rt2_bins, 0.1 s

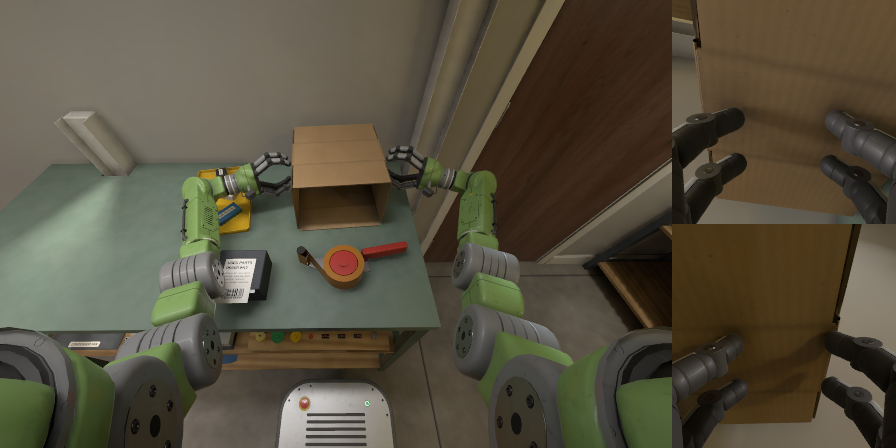R 704 -163 1006, 34 94 2, 1 -2 100, 55, tips 18 -35 147, 18 36 147, -18 35 147, -18 -36 147. L 706 151 981, 38 -93 -2, -15 -4 -99, 55, tips 19 36 147, 18 -35 146, -18 -35 147, -18 36 147. Base. Head 0 52. Camera 111 0 1484, 61 0 -79, 0 -100 0

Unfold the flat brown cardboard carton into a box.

0 128 126 124 128 128 128 143 128 128 128 128 128 128 128 128 128 128 128 128 128 125 129 129 119 126 143 128 128 128 128 128 128 128 128 128 128 128 128 128 128 128 128 128
